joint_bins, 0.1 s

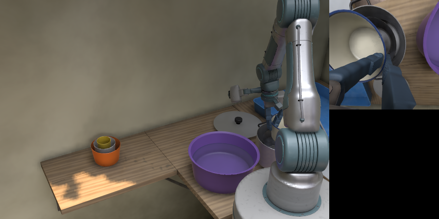R joints -9 32 119 -18 32 17, 496 30 961, 0 -17 -99, -13 98 -16, 4. Torso joints 264. Base. Camera -962 225 1906, 84 14 -52, 16 -99 0

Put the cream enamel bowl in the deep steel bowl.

128 134 128 124 122 132 0 128 128 128 128
